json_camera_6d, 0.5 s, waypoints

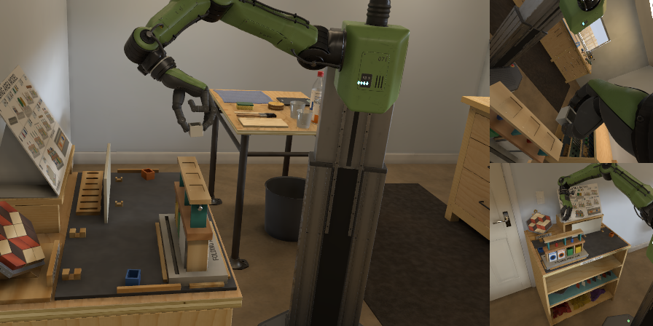R -117 -89 1267, 12 99 -5, 97 -11 23, 27, tips 16 26 124, 22 67 125, 3 67 125, -10 40 67. Base. Camera 701, 8 -94 -34
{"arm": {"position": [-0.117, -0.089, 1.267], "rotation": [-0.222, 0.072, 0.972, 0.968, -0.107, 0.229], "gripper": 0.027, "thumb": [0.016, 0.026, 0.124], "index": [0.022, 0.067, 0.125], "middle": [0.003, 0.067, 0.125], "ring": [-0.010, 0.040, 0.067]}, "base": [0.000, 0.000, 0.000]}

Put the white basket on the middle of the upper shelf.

{"arm": {"position": [-0.122, -0.034, 1.286], "rotation": [-0.222, 0.069, 0.973, 0.968, -0.108, 0.228], "gripper": 0.012, "thumb": [0.017, 0.031, 0.123], "index": [0.022, 0.064, 0.125], "middle": [0.004, 0.065, 0.125], "ring": [-0.010, 0.040, 0.067]}, "base": [0.000, 0.000, 0.000]}
